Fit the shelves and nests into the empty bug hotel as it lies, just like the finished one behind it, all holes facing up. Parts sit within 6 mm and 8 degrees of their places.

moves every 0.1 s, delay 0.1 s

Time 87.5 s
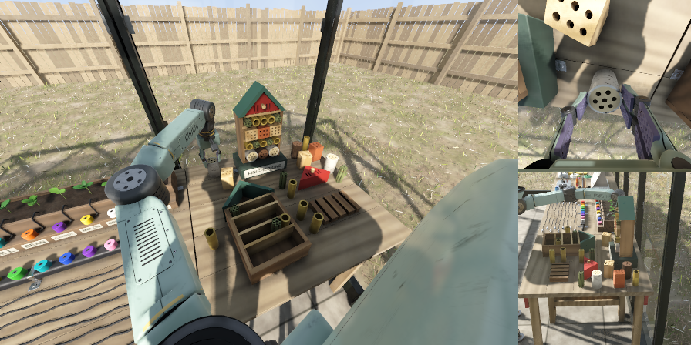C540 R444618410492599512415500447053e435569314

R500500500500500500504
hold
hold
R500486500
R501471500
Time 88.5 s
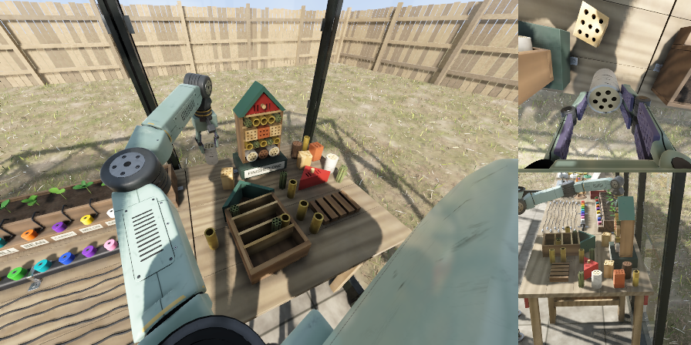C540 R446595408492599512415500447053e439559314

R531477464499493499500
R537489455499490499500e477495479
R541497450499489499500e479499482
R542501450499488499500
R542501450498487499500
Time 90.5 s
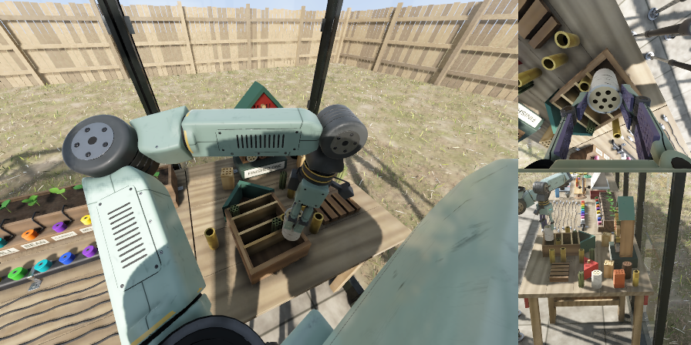C540 R523595317486599504476500403053e442540308

Re499507503
hold
hold
R501507500
R501514500
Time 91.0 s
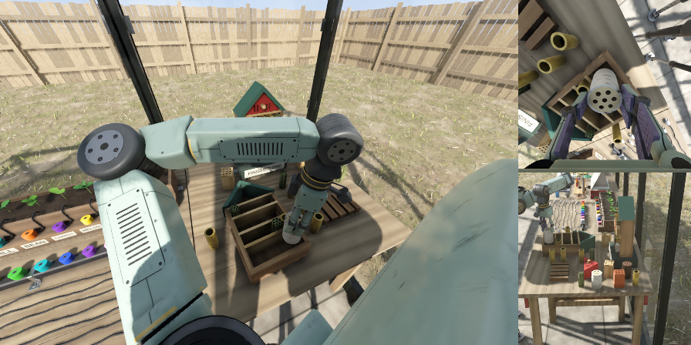C540 R523598317486599503476500403053e442544310

R501521500
R501525500
R501525501
R501522501
R501518500
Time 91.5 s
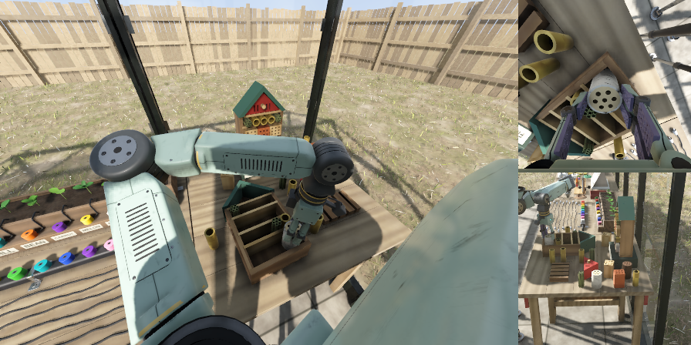C540 R524610317486599503476500403053e442548313

R501515500
R501508500
hold
hold
R500500500500500500510
R500500500500500500508
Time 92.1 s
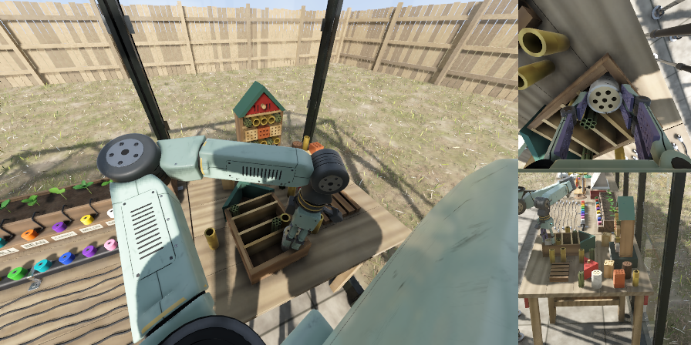C540 R524615317486599503476500403053e443551314

hold
hold
R500498500
R500488500
R497477500
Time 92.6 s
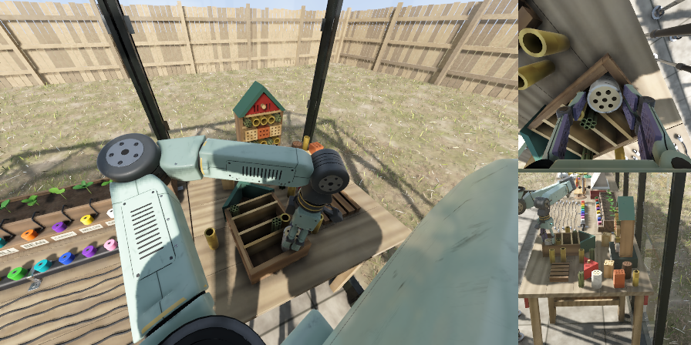C540 R524615317486599503476500403061e443551314

R483475501500500499500
R467480502500500498486
R454490502499500497500
R446497502499500497500
R442500502499500496500e449512443
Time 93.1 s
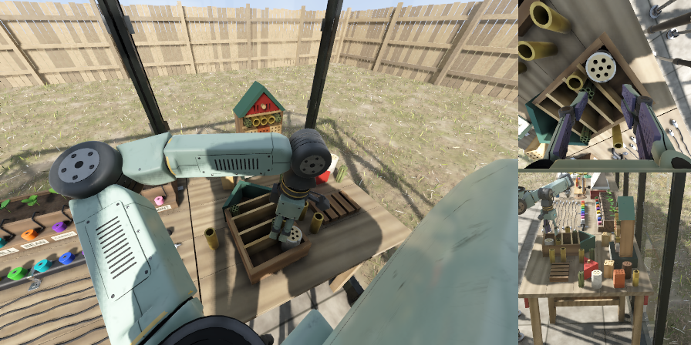C540 R512605318489599503476500403053e429551303

R442500503499500496500e456511440
R442500503499500497500e464506437
R442501503499500497500e472508439
R443500503499500497500e479504440
R448501502499500498500e487501449
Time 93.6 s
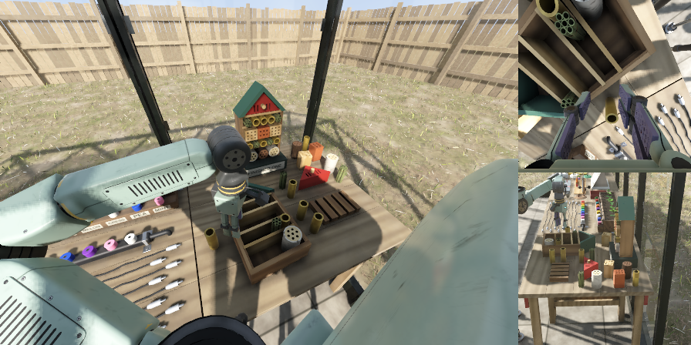C540 R480605319497600501476501403047e406558270

R461507502499500499500e492503465
R478512501e495509483
R491510501
hold
hold
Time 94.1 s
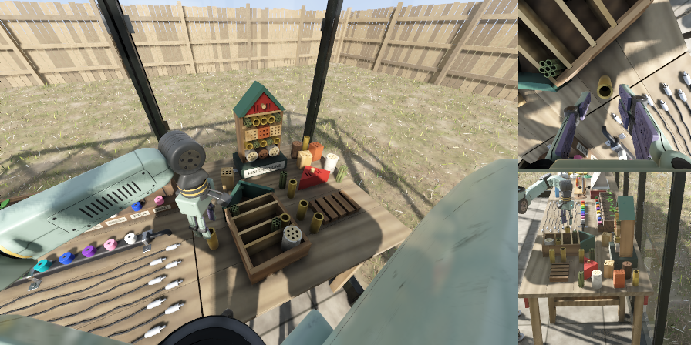C540 R462608319500600500476500403047e402561253

hold
R500508500
R500517500
R500519500
R500516499500500500480
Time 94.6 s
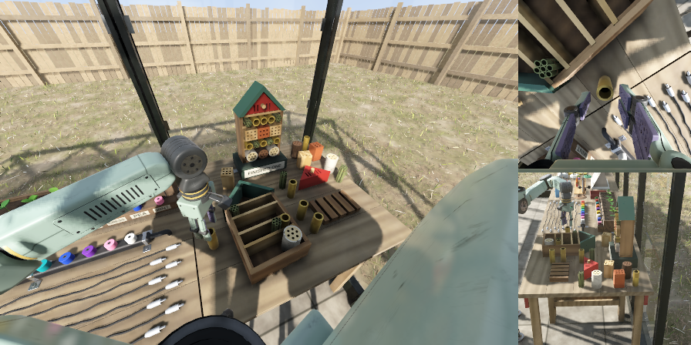C540 R462611320500600500476500403047e401562254

R500510500
R500504500
hold
hold
hold
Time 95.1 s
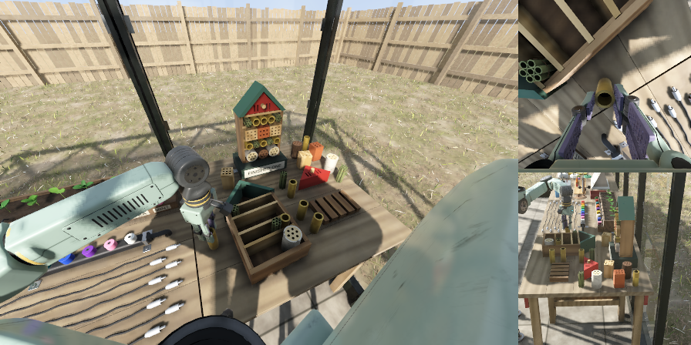C540 R462616319500600500476500403031e401564254

R500500500
R500500500500500500495
hold
hold
R500487500
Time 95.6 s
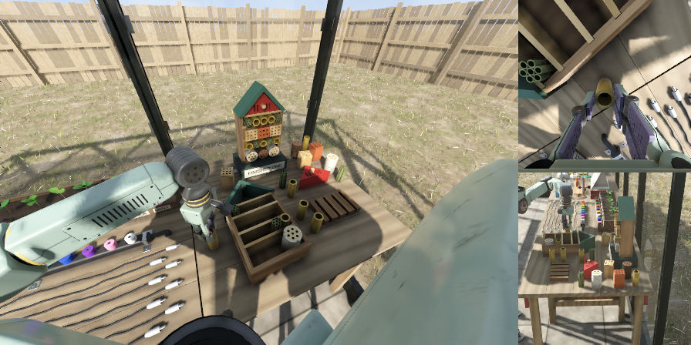C540 R462616319499600500476500403030e401564254

R500473500
R501463500
R504460500
R511460501500499500500
R519463501500498500500
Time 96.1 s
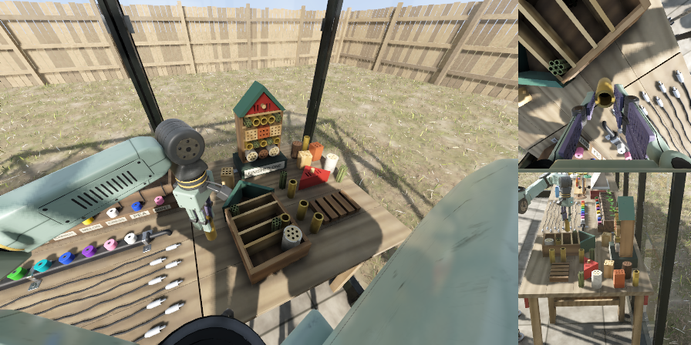C540 R463599319500600501476500403030e403557254

R531468503500494500500
R544474504500489499500
R554484505500485499500e524469537
R557495505500484500500e524483547
R557500505500485500500e525496554
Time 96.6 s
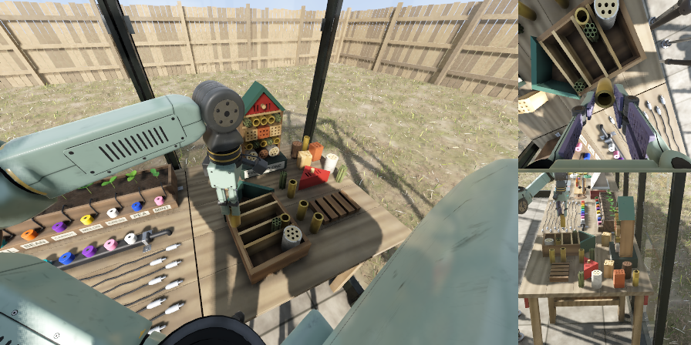C540 R485586322499600501495500400030e411541267

R552503505500487499500e525502550
R536509503501492499500e517510537
R519515501501496499500e508512522
R507512501
hold
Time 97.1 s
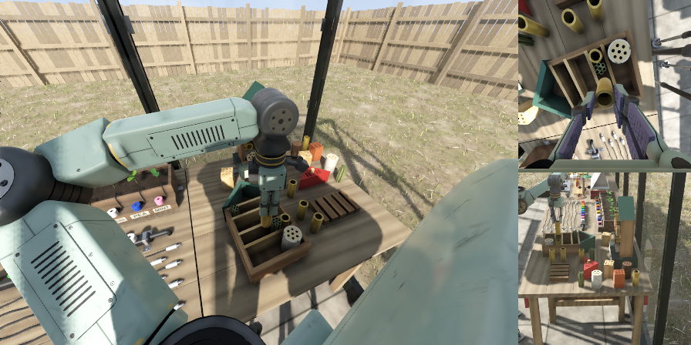C540 R505590323499600501511501401030e422542290

hold
hold
R500508500
R500515500
R500519500
R500520500
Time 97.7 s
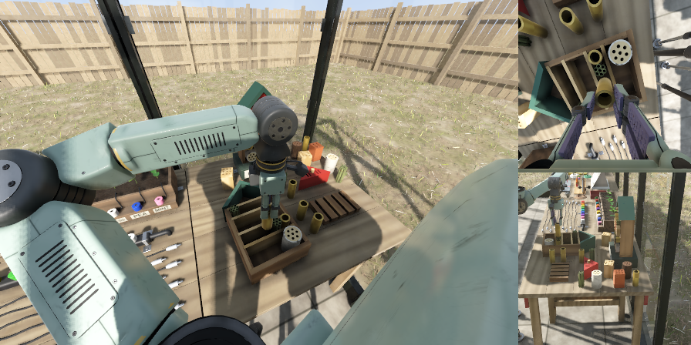C540 R505594323500600501511501401030e422544291

R500523500
R500526501
R501527501
R502524500
R501520499
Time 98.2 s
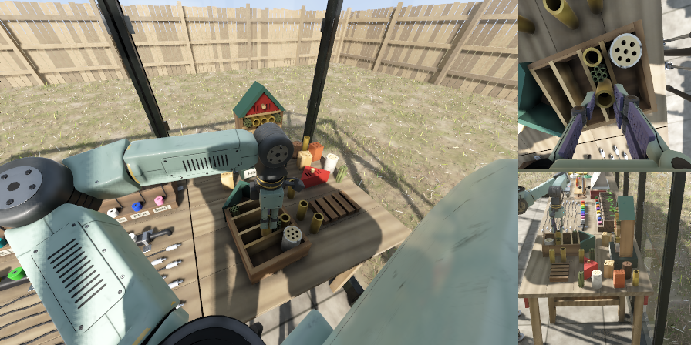C540 R506607324500600501511501401030e421549293

R501516499
R500509499
R500502500
hold
hold
